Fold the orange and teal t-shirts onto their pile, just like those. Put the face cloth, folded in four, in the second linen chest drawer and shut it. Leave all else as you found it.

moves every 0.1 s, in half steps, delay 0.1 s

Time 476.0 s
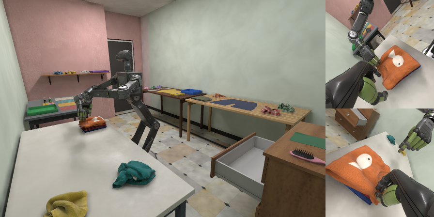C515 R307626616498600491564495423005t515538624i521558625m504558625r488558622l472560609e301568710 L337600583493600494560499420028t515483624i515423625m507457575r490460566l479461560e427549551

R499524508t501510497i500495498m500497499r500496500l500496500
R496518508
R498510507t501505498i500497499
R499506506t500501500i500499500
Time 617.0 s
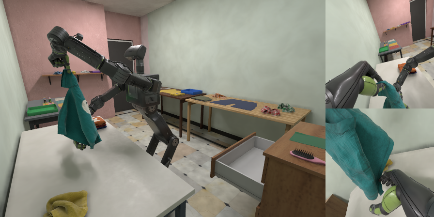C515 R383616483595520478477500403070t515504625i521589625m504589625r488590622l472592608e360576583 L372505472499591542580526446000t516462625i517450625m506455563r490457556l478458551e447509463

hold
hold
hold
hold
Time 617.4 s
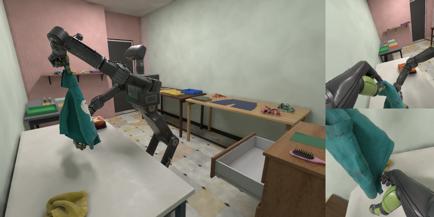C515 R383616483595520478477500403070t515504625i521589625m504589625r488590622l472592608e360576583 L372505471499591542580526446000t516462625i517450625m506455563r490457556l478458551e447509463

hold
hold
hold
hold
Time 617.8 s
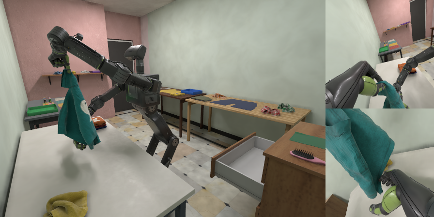C515 R383616483595520478477500403070t515504625i521589625m504589625r488590622l472592608e360576583 L372505471499591542580526446000t516462625i517450625m506455563r490457556l478458551e447509463

hold
hold
hold
hold
hold
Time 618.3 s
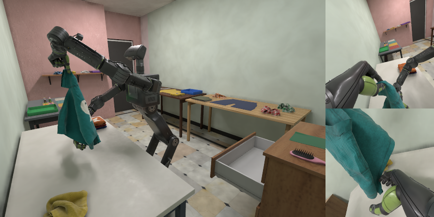C515 R383616483595520478477500403070t515504625i521589625m504589625r488590622l472592608e360576583 L372505471499591542580526446000t516462625i517450625m506455563r490457556l478458551e447509463

hold
hold
hold
hold
Li508537475
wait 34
R508498501501506502500t500504500i500495500m500495500r500495500l500495501
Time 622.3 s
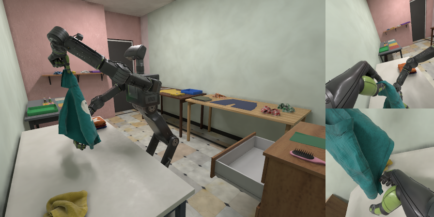C515 R383616483595520478477500403070t515504625i521589625m504589625r488590622l472592608e360576583 L372505471499591542580526446000t516462625i517450625m506455563r490457556l478458551e447509463

R513498501501510502500
R518498501500514500500t500504500
R520498500500516500500t500508500i500496500r500494500l500495500
R523498501500516500500t500502500i500500501r500499500l500500499
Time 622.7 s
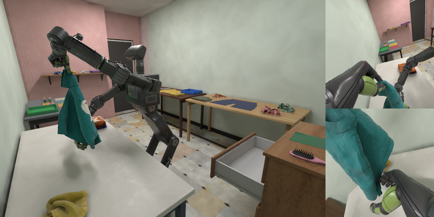C515 R385616482594521472471500404062t515508625i521584625m504585625r488585622l473587609e359577587 L372505471499591542580526446000t516462625i517450625m506455563r490457556l478458551e447509463

R520496500498516501500i500501500r500501500l500502500
R518498501498514501500l500503500
R516498501500512500500
R510498500500508500500t500499500
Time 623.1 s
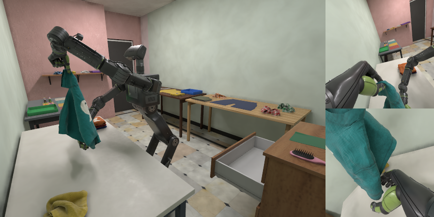C515 R389616481590522461460500408059t515510625i521584625m504584625r488584622l472587609e358580593 L372505472499591542580526446000t516462625i517450625m506455563r490457556l478458551e447509463

hold
hold
hold
hold
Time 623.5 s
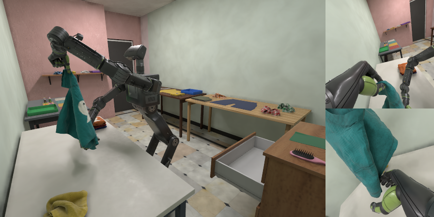C515 R390616481588522458457500410060t515510625i521584625m504584625r488584622l473587609e359581594 L372505472499591542580526446000t516462625i517450625m506455563r490457556l478458551e447509463

hold
hold
hold
hold
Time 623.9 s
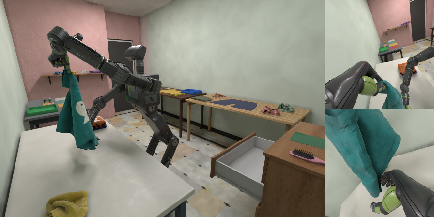C515 R390616481588522458457500410060t515510625i521584625m504584625r488584622l473587609e359581594 L372505472499591542580526446000t516462625i517450625m506455563r490457556l478458551e447509463

hold
hold
hold
hold
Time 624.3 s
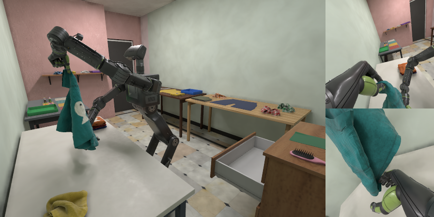C515 R390616481588522458457500410060t515510625i521584625m504584625r488584622l473587609e359581594 L372505472499591542580526446000t516462625i517450625m506455563r490457556l478458551e447509463

hold
hold
hold
hold
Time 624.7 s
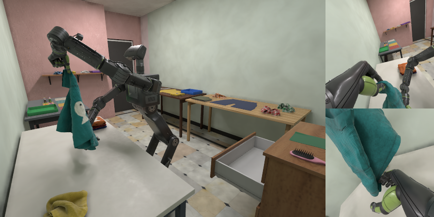C515 R390616481588522458457500410060t515510625i521584625m504584625r488584622l473587609e359581594 L372505472499591542580526446000t516462625i517450625m506455563r490457556l478458551e447509463

hold
hold
hold
hold
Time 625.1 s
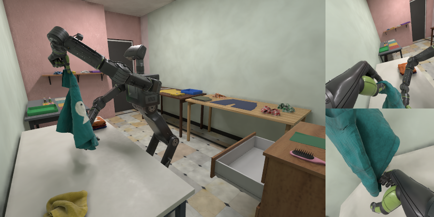C515 R390616481588522458457500410060t515510625i521584625m504584625r488584622l473587609e359581594 L372505471499591542580526446000t516462625i517450625m506455563r490457556l478458551e447509463

hold
hold
hold
hold
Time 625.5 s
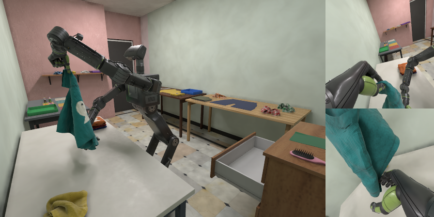C515 R390616481588522458457500410060t515510625i521584625m504584625r488584622l473587609e359581594 L372505472499591542580526446000t516462625i517450625m506455563r490457556l478458551e447509463

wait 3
R491496511500502500500t500504500i500495500m500495500r500496500l500496500
R480496520500504500500l500495500
R472496526500506500500t500501500i500499500m500499500r500494500l500494500
R470494530499508498500t501509499i500495500m500498499r500494500l500495500
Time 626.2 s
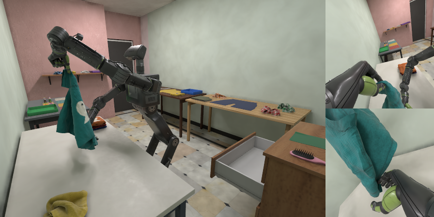C515 R387616483587522456455500411052t515513625i521580625m504580625r488581622l473582609e358580596 L372505471499591542580526446000t516462625i517450625m506455563r490457556l478458551e447509463

R465494533499508498500t500500499i500499500m500499500r500499500l500499500
R463494534500508500500t500508499i500495500m500496500r500496500l500496500
R462496533500508500500t499498500i500501500m499500500r500503500l500503500
R464496532500510500500m500501500
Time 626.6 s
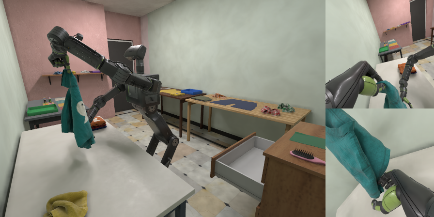C515 R380615489585521451450500413047t515516624i521578625m504579625r488577622l473579609e356580604 L372505472499591542580526446000t516462625i517450625m506455563r490457556l478458551e447509463

R466494532500508500500
R467494529499508498500
R472496526499506498500
R478496521500506500500
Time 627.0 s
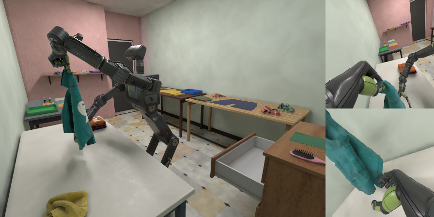C515 R371614495581521445444500417049t515515624i521579625m504580625r488580622l473582609e355579611 L372505472499591542580526446000t516462625i517450625m506455563r490457556l478458551e447509463

R488496511
R496498505
hold
hold
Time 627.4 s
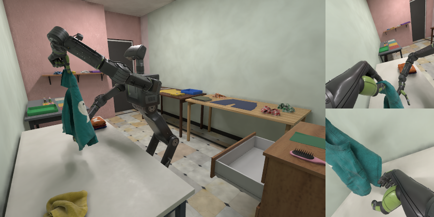C515 R368614497580521444442500418049t515515624i521579625m504580625r488580622l473582609e354579614 L372505472499591542580526446000t516462625i517450625m506455563r490457556l478458551e447509463

hold
hold
hold
hold
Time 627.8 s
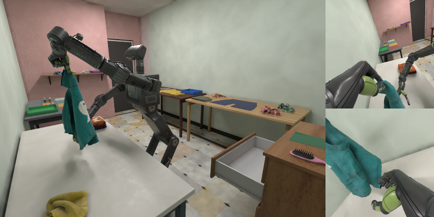C515 R368614497580521444442500418049t515515624i521579625m504580625r488580622l473582609e354579614 L372505472499591542580526446000t516462625i517450625m506455563r490457556l478458551e447509463

hold
hold
hold
hold
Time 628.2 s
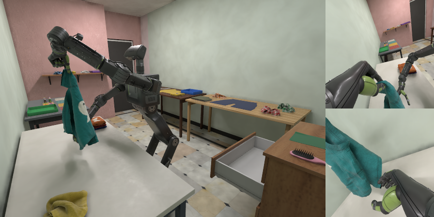C515 R368614497580521444442500418049t515515624i521579625m504580625r488580622l473582609e354579614 L372505472499591542580526446000t516462625i517450625m506455563r490457556l478458551e447509463

hold
hold
hold
hold
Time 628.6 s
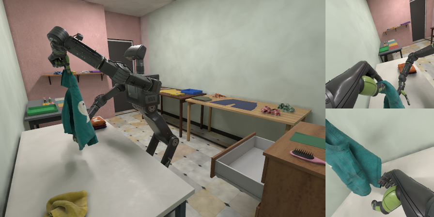C515 R368614497580521444442500418049t515515624i521579625m504580625r488580622l473582609e354579614 L372505472499591542580526446000t516462625i517450625m506455563r490457556l478458551e447509463

hold
hold
hold
hold
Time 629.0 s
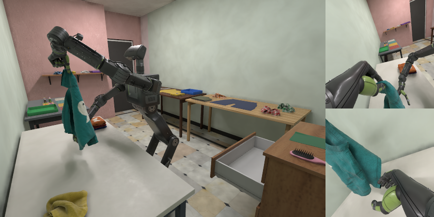C515 R368614497580521444442500418049t515515624i521579625m504580625r488580622l473582609e354579614 L372505472499591542580526446000t516462625i517450625m506455563r490457556l478458551e447509463

hold
hold
hold
hold
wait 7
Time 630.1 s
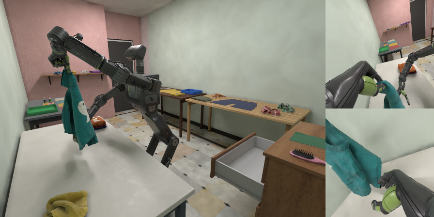C515 R368614497580521444442500418049t515515624i521579625m504580625r488580622l473582609e354579614 L372505472499591542580526446000t516462625i517450625m506455563r490457556l478458551e447509463

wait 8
Rt501498501i500503501m500498499
Rt500491502i498510502m500485493r500491497l500497500
Rt500482501i496518501m501471477r501470483l503479496
Rt500478499i495520498m501469460r502463463l506463480
Rt500482497i496515496m501481460r502473452l506463459
Rm501493475r501490464l502480460
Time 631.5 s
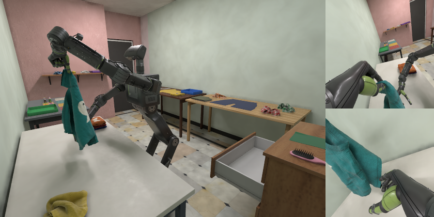C515 R368614497580521444442500418062t515497625i518598626m505550600r489550603l477559603e354579614 L372505472499591542580526446000t516462625i517450625m506455563r490457556l478458551e447509463

hold
Rm500500497l501500492
Rl501500498
Rr500501499l501500498
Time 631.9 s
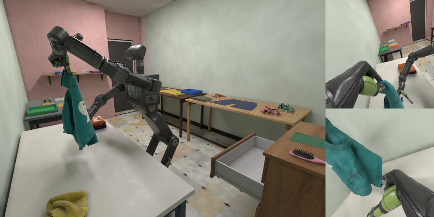C515 R368614497580521444442500418070t515487623i515602625m506543575r490540567l478538564e354579614 L372505472499591542580526446000t516462625i517450625m506455563r490457556l478458551e447509463

hold
Rl500500498
Rt501503501i500498501l500501498
R504494499501502502500t500512501i500489500
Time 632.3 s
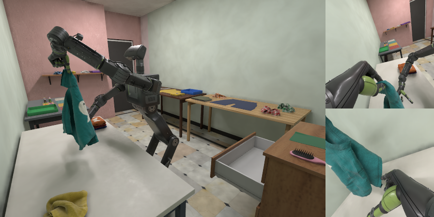C515 R368614497580521444442500418070t515487623i515602625m506544575r490540566l479538562e354579614 L372505472499591542580526446000t516462625i517450625m506455563r490457556l478458551e447509463

R509488496502506503500i500489500
R514484492505510506500t500513500i500490499
R516482491506512508500t500513500i500489500
R516480491506512508500t500513500i500489500
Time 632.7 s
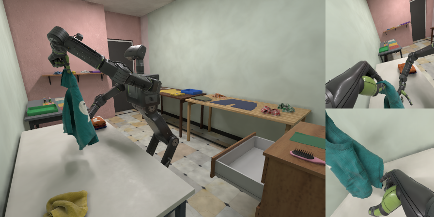C515 R370613496577524441439501421051t515500624i515589625m506544575r490541566l479539560e354578615 L372505472499591542580526446000t516462625i517450625m506455563r490457556l478458551e447509463

R517480490506512508500t500506500i500495500
R517478490507514510500t500504500i500497500
R517480490506514508500t500503500
R516482491505510506500t500504500
